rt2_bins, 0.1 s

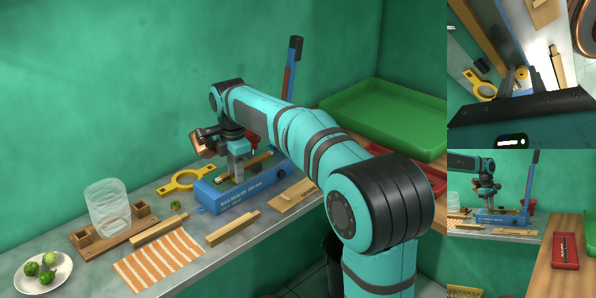R 551 -393 929, 0 -1 -100, -82 58 0, 33. Camera 29 486 1656, 45 -72 -53, -87 -49 -7

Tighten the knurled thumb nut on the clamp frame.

0 128 128 128 129 128 170 180
